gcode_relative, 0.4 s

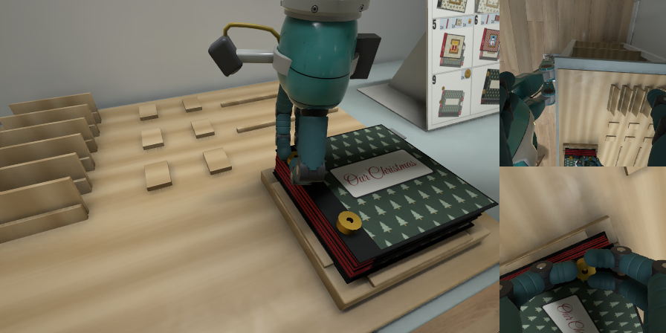R 352 -153 65, 1 0 -100, 93 -38 1, 6, tips 0 -13 128, 12 9 129, -12 11 130. L 289 343 354, 1 0 -100, 100 0 1, 126, tips 0 75 145, 12 -74 147, -12 -74 147. Base. Head -22 42. Camera 186 -31 243, 69 -28 -67, -37 -93 0

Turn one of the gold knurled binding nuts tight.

T1 G91 G1 X0.7 Y0.4 Z-0.2 A0.0 B0.1 C-23.1 S0.0
